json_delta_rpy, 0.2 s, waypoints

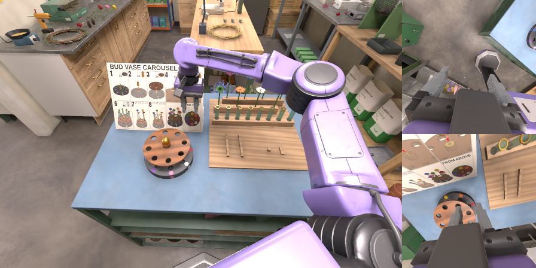R 602 -185 192, 0 1 -100, -48 -88 -1, 34. L 374 453 443, 0 0 -100, 0 -100 0, 94. Base. Head -23 50. Camera 122 -30 636, 60 -25 -76, -38 -92 0

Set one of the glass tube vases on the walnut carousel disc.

{"right": {"position": {"x": 26.5, "y": -66.9, "z": -17.1}, "rotation": {"roll": -0.5, "pitch": 0.2, "yaw": 1.5}}, "left": {"position": {"x": -0.2, "y": 0.1, "z": 0.0}}}
